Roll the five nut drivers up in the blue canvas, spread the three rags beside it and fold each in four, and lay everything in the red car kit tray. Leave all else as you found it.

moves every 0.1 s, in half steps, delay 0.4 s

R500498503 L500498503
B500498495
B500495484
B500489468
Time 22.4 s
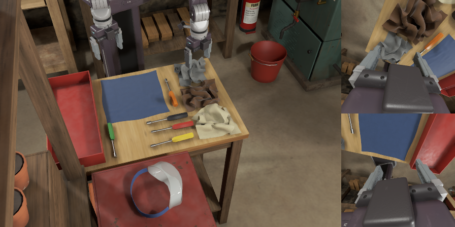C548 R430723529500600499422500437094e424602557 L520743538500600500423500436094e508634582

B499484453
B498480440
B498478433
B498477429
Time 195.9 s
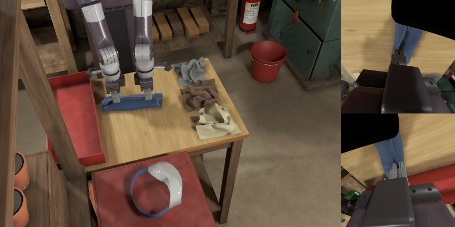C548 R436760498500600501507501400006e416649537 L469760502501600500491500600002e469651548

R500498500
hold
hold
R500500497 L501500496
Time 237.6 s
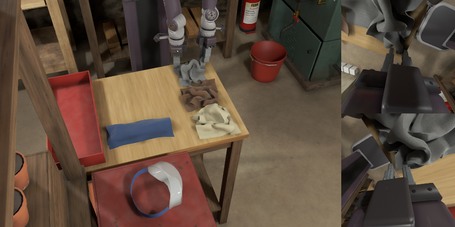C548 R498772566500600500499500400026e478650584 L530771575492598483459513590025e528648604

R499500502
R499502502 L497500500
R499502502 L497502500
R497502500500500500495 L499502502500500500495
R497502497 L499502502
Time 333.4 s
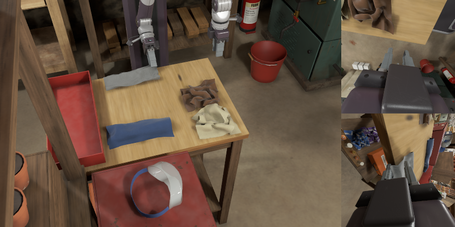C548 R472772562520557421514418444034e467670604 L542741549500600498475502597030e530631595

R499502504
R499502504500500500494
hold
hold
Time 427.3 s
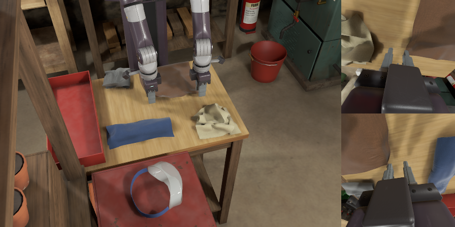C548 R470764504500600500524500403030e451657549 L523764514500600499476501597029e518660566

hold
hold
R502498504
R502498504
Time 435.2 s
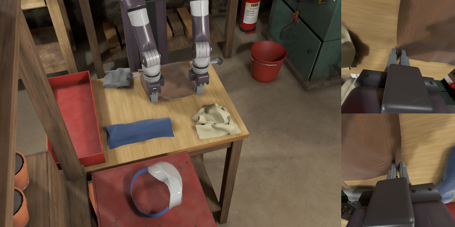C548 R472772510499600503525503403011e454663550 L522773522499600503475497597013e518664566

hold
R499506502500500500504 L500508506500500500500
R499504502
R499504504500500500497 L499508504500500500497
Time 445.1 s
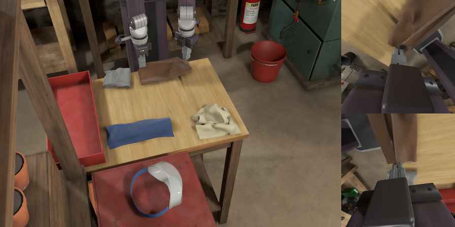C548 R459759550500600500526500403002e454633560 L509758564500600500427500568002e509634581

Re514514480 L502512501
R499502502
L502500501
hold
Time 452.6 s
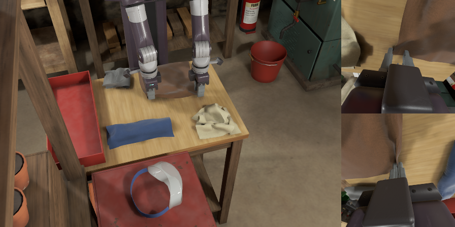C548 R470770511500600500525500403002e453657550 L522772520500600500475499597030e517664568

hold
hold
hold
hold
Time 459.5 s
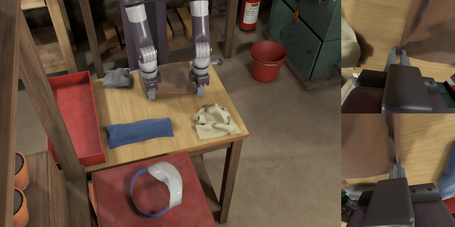C548 R470770511500600500525500403002e453657550 L522772520499600500475500597016e518665568

L499506507501502498497
L499506507503502500505
hold
hold
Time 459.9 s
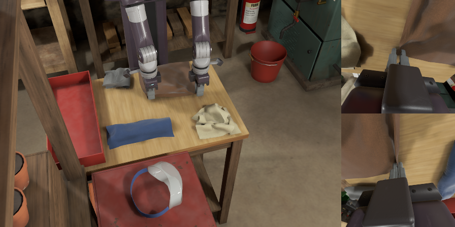C548 R470770511500600500525500403002e453657550 L522772520499600500475500597012e518665568

L500508506500500500505
hold
L500506506
hold
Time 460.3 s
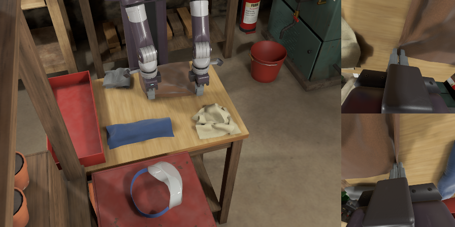C548 R470770511500600500525500403002e453657550 L522772520499600500475499597008e518665568

L499506504501500498492
hold
hold
hold
hold
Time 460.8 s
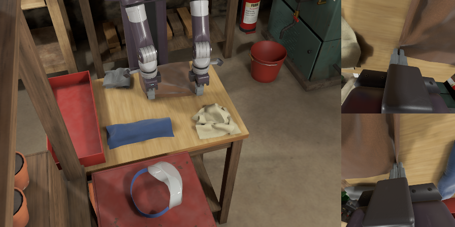C548 R470770511500600500525500403002e453657550 L522772520499600500475500597005e518665568

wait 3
R500494503 L499498507
R499486504 L498490509
R498478506 L495476512500498500500
R497474510502500501500 L496464515
R497470513 L493458518
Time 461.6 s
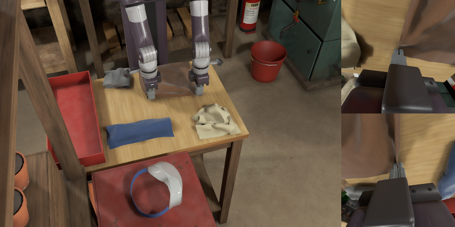C548 R470770511500600500525500403002e453657550 L522772520500600500476500597001e517665568

R497466516 L492456522
R492460528 L489450535
R486454541 L484446550
R486454548 L480446554
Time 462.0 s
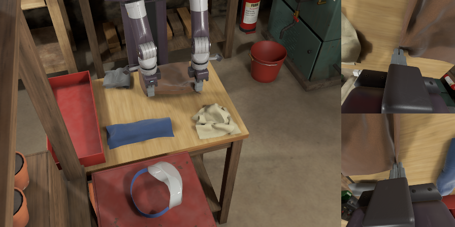C548 R469766513500600500525500403002e453653550 L521767522500600500475500597001e517659568

R488460545 L483454551
R492478528 L490474533
hold
R499500502
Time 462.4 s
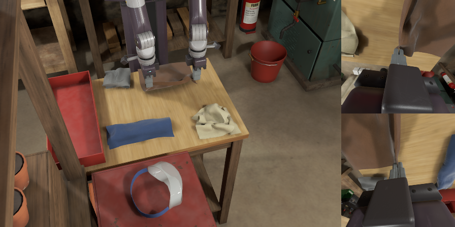C548 R468757519500600500525500403002e452643553 L518757530500600500475500597001e516646572

hold
hold
hold
hold
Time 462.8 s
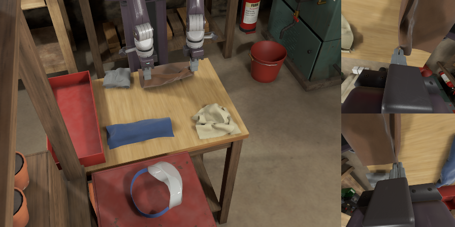C548 R466753524500600500525500403002e452636556 L516752536500600500475500597001e514638575

hold
R504512483 L505512478
R508526465 L512526458
R511538457498500499500 L516538450
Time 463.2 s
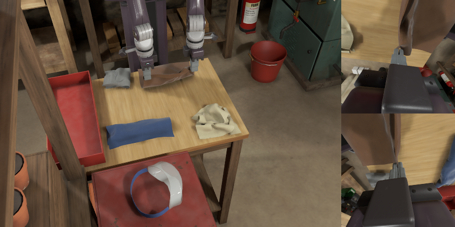C548 R466753524500600500525500403002e452636556 L516752536500600500475500597001e514638575

R511542457 L516544450
R509546468 L512546458498502499500
R505544478 L510544469
R500538487 L507538480498500499500
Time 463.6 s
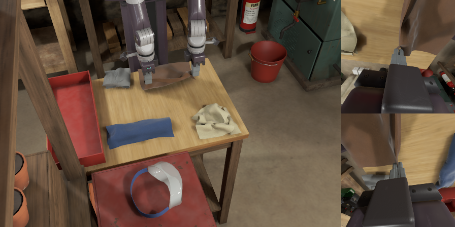C548 R468757519500600501525501403002e452640554 L518756530500600501475499597001e515643573

R499530492 L504530485498500499510
R501516496 L504518493498500499507
L503506497
L500500500499500502507
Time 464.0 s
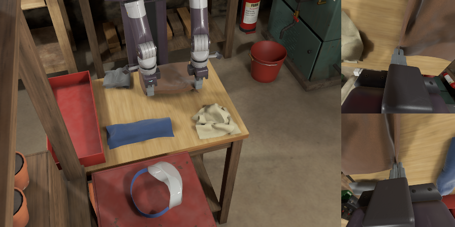C548 R469767512500600500525500403002e452653550 L521766521500600501475499597001e517657569

L501500498499500502517
L505502488
R499498502 L509502477
L510500472
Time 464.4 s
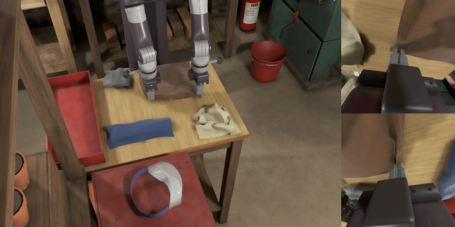C548 R469770511500600500525500403002e452657550 L521770519500600501475500597007e517663568

L509498474
L507498477
L504494483500500500507
L498484493
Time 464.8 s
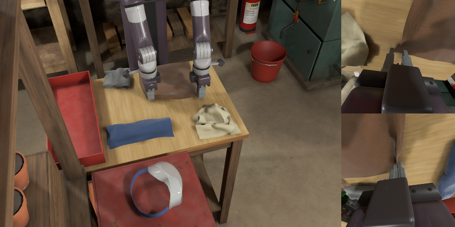C548 R469770511500600500525500403002e452657550 L523770515500600501475499597024e518666567

L490474502498500499507
L485468506
L486468507
L492478506
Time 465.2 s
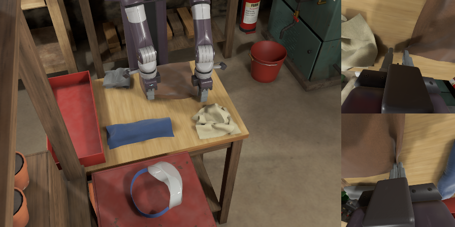C548 R469770511500600500525500403002e452657550 L524770510500600501475499597031e519672567

hold
hold
hold
L497500510
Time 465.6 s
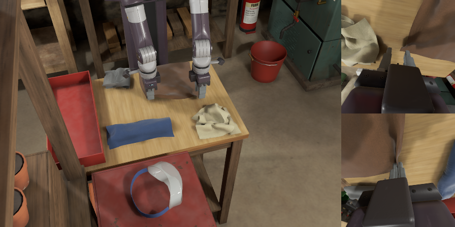C548 R469770511500600500525500403002e452657550 L522764511500600500475500597035e517665567

L492502522
L490504528502500501500
L490508531
L490512528
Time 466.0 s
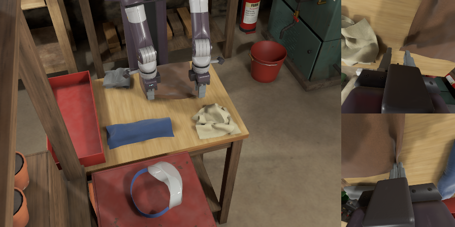C548 R469770511500600500525500403002e452657550 L522764511500600500475500597035e517664567

L492512522
L494518516
L498520509
L499522507
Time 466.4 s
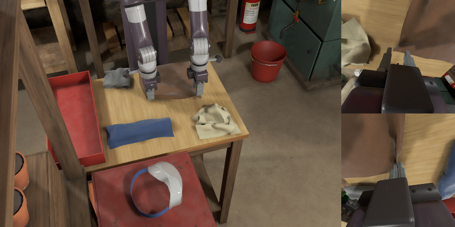C548 R469770511500600500525500403002e452657550 L520765517500600501475499597035e516661567

L499518504
L500510503
L500502503
L499498502500500500497
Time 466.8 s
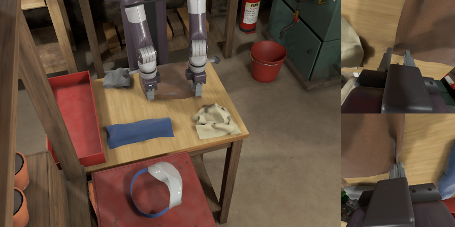C548 R469770511500600500525500403002e452657550 L519770519500600501475499597035e516662568

L499496502500500500496
L499498502500500500490
hold
L500498503500500500510
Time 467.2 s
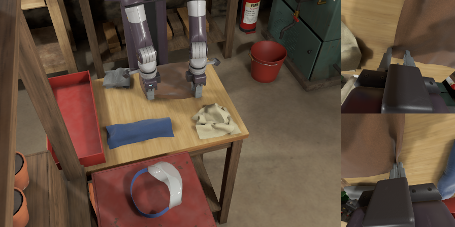C548 R469770511500600500525500403002e452657550 L519772520500600501475499597035e516665568

hold
hold
hold
hold
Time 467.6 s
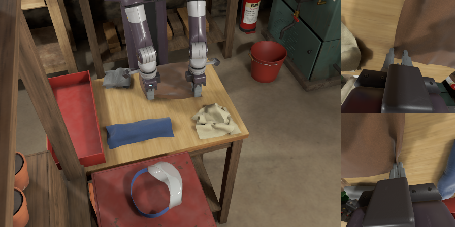C548 R469770511500600500525500403002e452657550 L519772520500600502475498597025e515665568

L499502502
L499506502
L500506503
L500506503
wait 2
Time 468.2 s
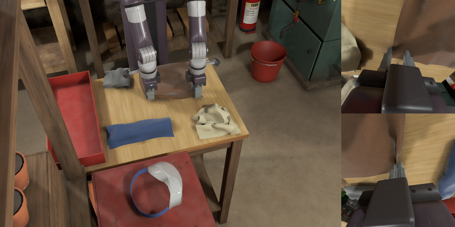C548 R469770511500600500525500403002e452657550 L519772520500600502475498597034e516665568

hold
L500500503
L500494506
L501494511499498502500
L501496514497498500500
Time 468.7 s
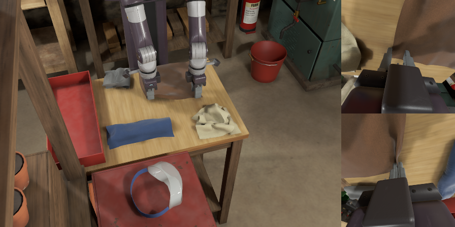C548 R469770511500600500525500403002e452657550 L519772519500600501475499597034e516666568

L500500513
L499500504
L500502503
hold
